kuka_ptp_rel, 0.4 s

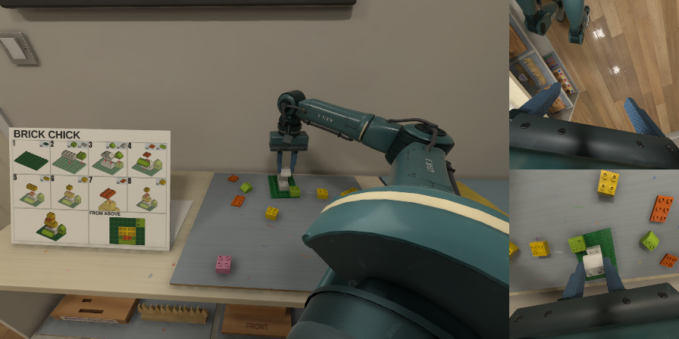R joints 80 88 -72 89 -90 98 -132, 377 -551 101, -1 1 -100, 73 68 0, 31. L joints 3 117 31 123 -48 99 -136, 282 306 276, 0 0 -100, 0 100 0, 110. Torso joints 255. Base. Head -49 32. Camera 88 -67 444, 56 -64 -53, -75 -66 0

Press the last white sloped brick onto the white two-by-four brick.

R: PTP_REL {A1 -1.04, A2 -0.14, A3 -0.66, A4 -0.57, A5 -0.14, A6 -1.84, A7 -0.79}
R: GRIP(0.0)
